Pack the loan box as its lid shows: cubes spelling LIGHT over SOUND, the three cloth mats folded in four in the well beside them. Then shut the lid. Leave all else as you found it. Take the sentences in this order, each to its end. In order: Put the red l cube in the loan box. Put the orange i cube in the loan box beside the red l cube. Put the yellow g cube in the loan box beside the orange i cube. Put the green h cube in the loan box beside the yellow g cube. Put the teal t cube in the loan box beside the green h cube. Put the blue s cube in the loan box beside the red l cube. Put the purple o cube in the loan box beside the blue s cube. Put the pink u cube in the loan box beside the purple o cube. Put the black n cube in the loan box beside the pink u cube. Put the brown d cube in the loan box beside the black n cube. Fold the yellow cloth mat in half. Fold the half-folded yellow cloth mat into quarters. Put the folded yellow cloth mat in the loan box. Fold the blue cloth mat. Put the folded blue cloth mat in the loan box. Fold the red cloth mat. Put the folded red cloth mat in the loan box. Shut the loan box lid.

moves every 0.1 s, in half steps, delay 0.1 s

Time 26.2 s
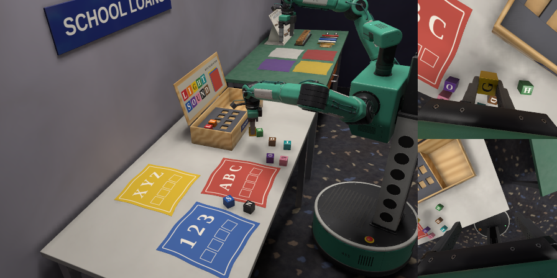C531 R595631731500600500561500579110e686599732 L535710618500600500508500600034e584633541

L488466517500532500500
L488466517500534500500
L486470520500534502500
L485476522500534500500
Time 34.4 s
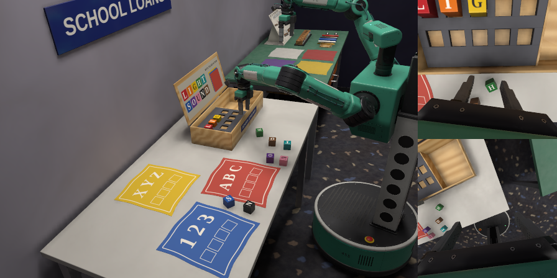C531 R595631731500600500561500579110e686599732 L530703657500600500556500583054e570628574

L527496493500466500500
L529498491500466500500
L527498491500468500500
L527498491500468500500
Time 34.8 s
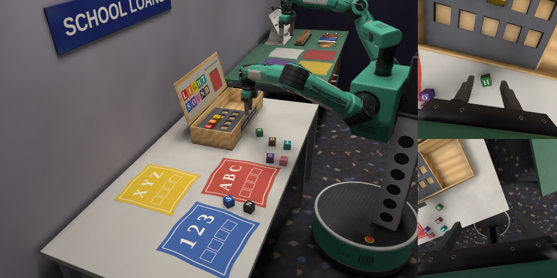C531 R595631731500600500561500579110e686599732 L535703655499600500534500594054e573626572

L529504491500468500500
L531514490500470500500
L531534490500482500500
L533552490500494500500
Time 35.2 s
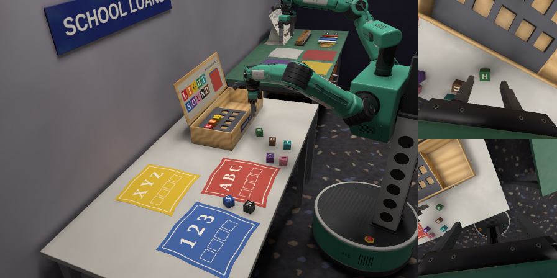C531 R595631731500600500561500579110e686599732 L541705653500600500511500599054e575623570

L534566489
L533564490
L521538495
hold
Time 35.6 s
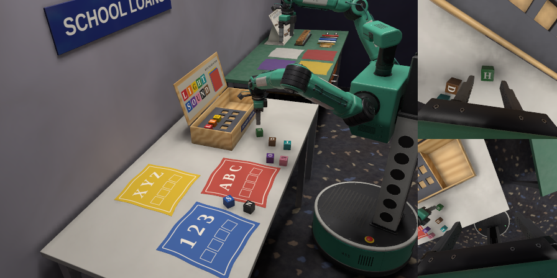C531 R595631731500600500561500579110e685599732 L547717651500600500508500600054e574626569

hold
hold
L502526501500494500500
L503554503500486500500
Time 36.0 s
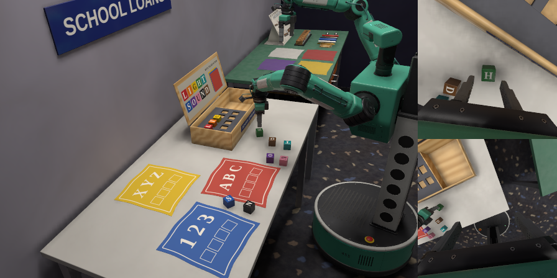C531 R595631731500600500561500579110e686599732 L548719651500600500508500600054e573626569

L505566503500484500500
L505560503500484500500e476526520
L504536501500490500500e482524509
Le491514504
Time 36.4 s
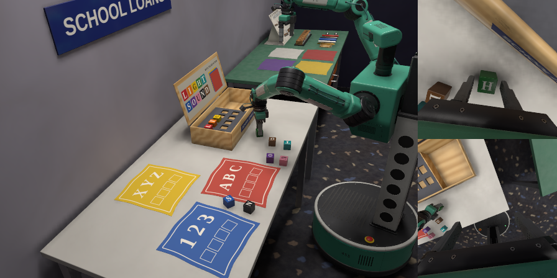C531 R595631731500600500561500579110e686599732 L548733652500600500497500600054e570630573

hold
hold
L502496501500500500492
hold
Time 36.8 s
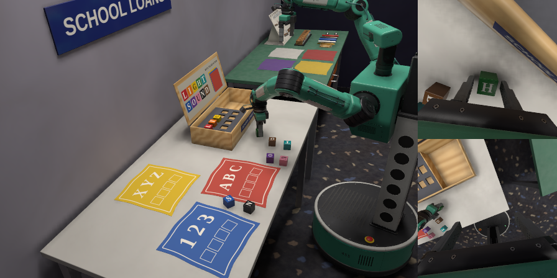C531 R595631731500600500561500579110e686599732 L548733652500600500496500600052e569631573

L502498500500500500492
hold
L504498499500500502492
hold
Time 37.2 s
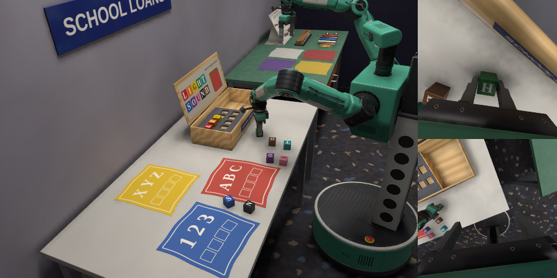C531 R595631731500600500561500579110e686599732 L548733651500600500496500600034e569631573

L502498501500500500492
hold
L502498500
hold
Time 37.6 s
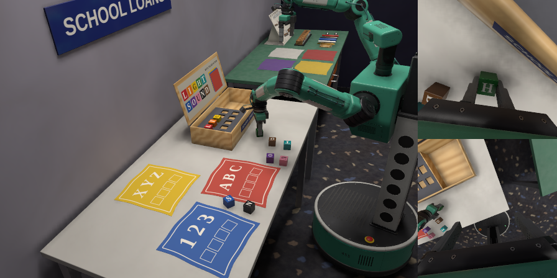C531 R595631731500600500561500579110e686599732 L548733652500600500496500600034e569631573

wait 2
L502454501
L500412502
L495392505500508500500
L488396509498516500500
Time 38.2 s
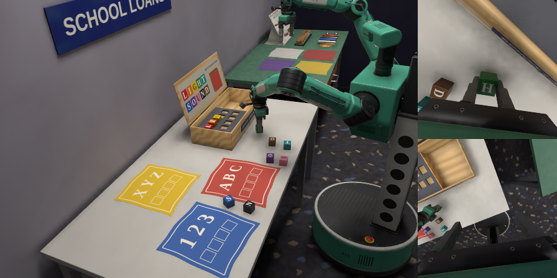C531 R595631731500600500561500579110e686599732 L548725652500600500496500600034e571628570

L477404516498518500500
L468418522500520500500
L449446533500520500500
L431470544500520500500e465528550
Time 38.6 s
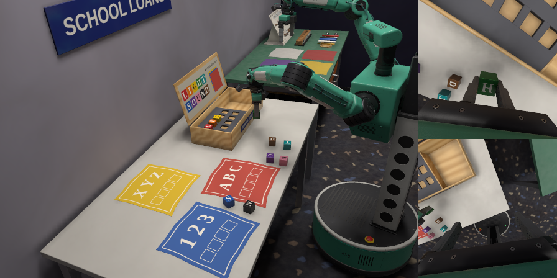C531 R595631731500600500561500579110e686599732 L543705655500600500509500600034e575624570

L418490553500520500500e458540562
L415498554500520502500e465534573
L415498554500520502500
L415496554500520502500
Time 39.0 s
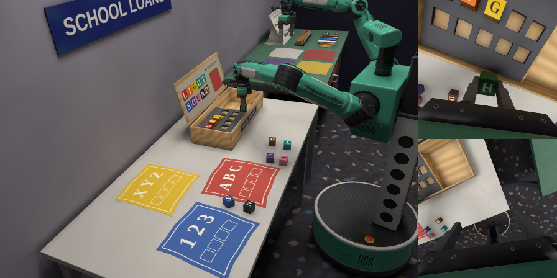C531 R595632731500600500561500579110e686599732 L526701665501600500524500597034e568630582

L415498556500520502500
L419502555501518504500e469562584
L433516546501514504500e462588563
L453530526500508502500e467584541
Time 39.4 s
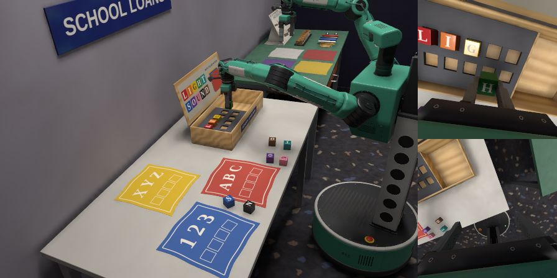C531 R595631731500600500561500579110e686599732 L508701676500600500538500593034e562638600

L478520510500504502500e482550519
hold
L504496501
hold
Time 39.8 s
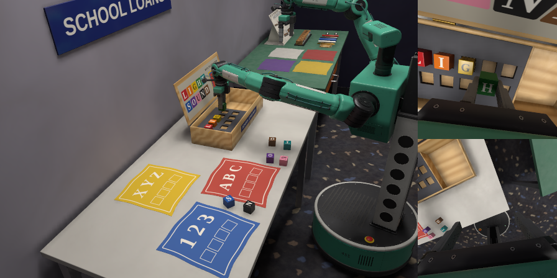C531 R595631731500600500561500579110e686598732 L501706679500600500541500591034e558649604

L502500500
L500498492 B500499498
L495496481500498500500 B500498495
L493496471500496500500 B499496492
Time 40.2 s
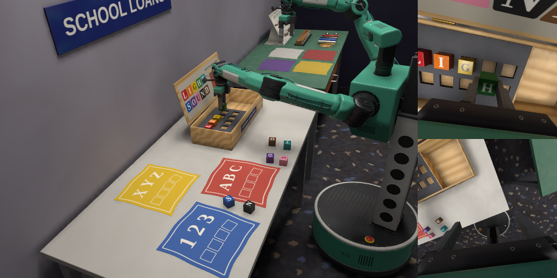C531 R595631731500600500562500579110e686598732 L501706679500600500541500591034e557649604

L488496462500494500500 B498494489
L484496452500494500500 B498493486
L482496443500494500500 B499492484
L477498434500492500500 B498491482
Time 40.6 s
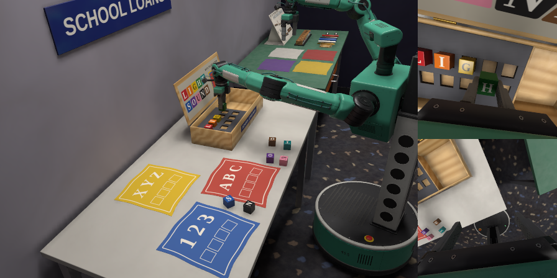C531 R600631736500600500564500577110e691598734 L501706679500600500541500591034e558649604

L474498428500492500500 B498490480
L475496424500492500500 B498490478
L474496420498490500500 B497489477
L474498422498490500500 B497489477
